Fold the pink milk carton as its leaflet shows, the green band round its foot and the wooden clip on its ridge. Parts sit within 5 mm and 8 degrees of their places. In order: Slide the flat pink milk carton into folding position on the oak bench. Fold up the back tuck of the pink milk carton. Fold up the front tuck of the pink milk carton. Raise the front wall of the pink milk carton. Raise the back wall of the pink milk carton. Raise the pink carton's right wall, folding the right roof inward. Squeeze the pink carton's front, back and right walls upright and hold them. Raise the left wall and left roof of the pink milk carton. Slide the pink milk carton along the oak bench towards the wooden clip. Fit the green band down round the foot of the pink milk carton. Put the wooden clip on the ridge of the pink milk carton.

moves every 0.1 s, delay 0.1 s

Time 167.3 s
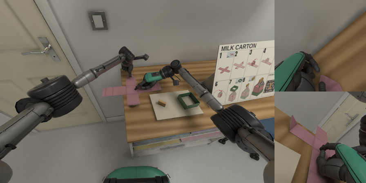C547 R514614358470595500405470500000t532578594i529610621m505540564r490538559l478537555e576574284 L487608391500600498510498401014t517474607i517432608m506456574r490460566l479461560e443553295 E498541

L499505500
L500506501
Ri502487503 L500506501
L500505500
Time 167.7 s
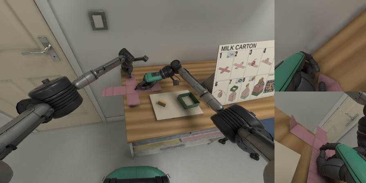C547 R514614358470595500405470500000t532578594i529610621m505540564r490538559l478537555e576574284 L487610391500600498510498401014t517474607i517432608m506456574r490460566l479461560e444554295 E498541

L500505500
Ri502487504 L500500500
Ri502487504
hold
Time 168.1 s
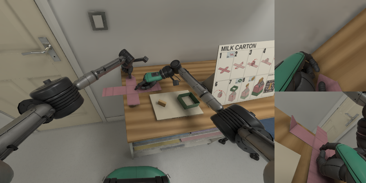C547 R514614358470595500405470500000t532578594i529610621m505540564r490538559l478537555e577574284 L487610391500600498510498401014t517474606i517432608m506456574r490460566l479461560e444554295 E498541

Ri502487504
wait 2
L501502499
L501503497
L500503495
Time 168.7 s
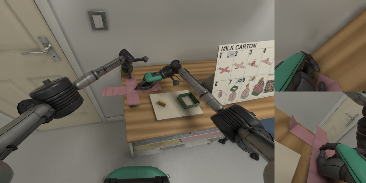C547 R514614358470595500405470500000t532578594i529610621m505540564r490538559l478537555e576574284 L487610390500600498510498401014t517474606i517432608m506456574r490460566l479461560e443555295 E498541

L500503493
L500503493
L501503494
L500503496i500501500
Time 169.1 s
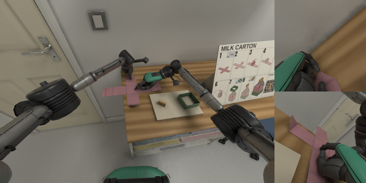C547 R514614358470595500405470500000t532578594i529610621m505540564r490538559l478537555e576574284 L488610388500600499510499401015t517473606i517431608m506456574r490460566l479461560e440556294 E498541

L500502498499499500500i500502499
L500499498i500503499
Ri500487504 L500494497i500504500
L501489494t500498499i500503499
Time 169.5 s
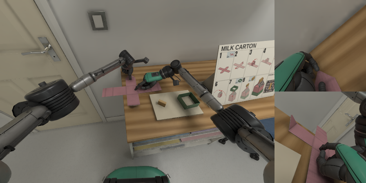C547 R514614358470595499405470499000t532578594i530610621m505540564r490538559l478537555e576574284 L487610387500600498511498401016t517474607i517430608m506456574r490460566l479461560e439556294 E498541

R501508498i499487504 L501486491t500495498i501506497m500500498r500500498l500500498
L502487488t501493498i502509496m500500497r500500497l500500497
Ri498487504 L503490486501500500500t501493498i502511496m500500497r500500497
Ri497487504 L503495483503501500500t500499500i501505499m500500497r500500497l501500497
